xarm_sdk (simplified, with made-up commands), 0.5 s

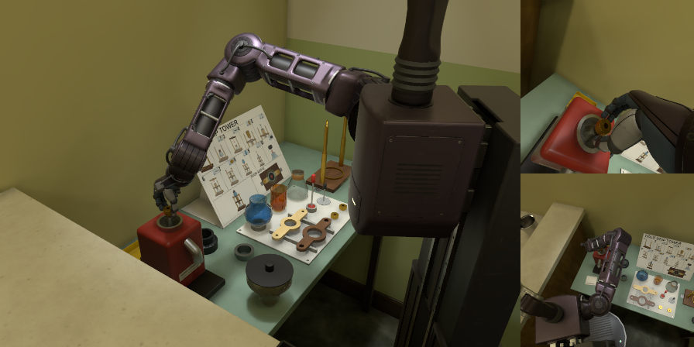R 529 -211 250, -1 0 -100, 74 -67 -1, 30, tips 13 18 105, 20 61 105, 6 61 106, -8 34 54, -18 33 49. Base. Camera 245 653 860, 6 -86 -50, -100 -6 0
arm.set_servo_cartesian([529.1, -210.9, 250.0, -179.4, 0.2, 47.7])
arm.set_gripper_position(319)
arm.move_thumb(12.8, 18.1, 104.6)
arm.move_index(19.5, 60.6, 105.2)
arm.move_middle(5.5, 61.3, 105.7)
arm.move_ring(-8.0, 34.2, 53.8)
arm.move_little(-17.9, 32.8, 49.1)
base.move(0.0, 0.0, 0.0)

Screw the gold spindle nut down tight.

arm.set_servo_cartesian([528.3, -212.5, 250.7, -179.7, 0.0, 107.2])
arm.set_gripper_position(314)
arm.move_thumb(13.0, 18.2, 104.6)
arm.move_index(19.5, 60.9, 105.2)
arm.move_middle(5.5, 61.1, 105.7)
arm.move_ring(-8.0, 34.2, 55.4)
arm.move_little(-18.0, 32.9, 50.0)
base.move(0.1, 0.0, 0.0)
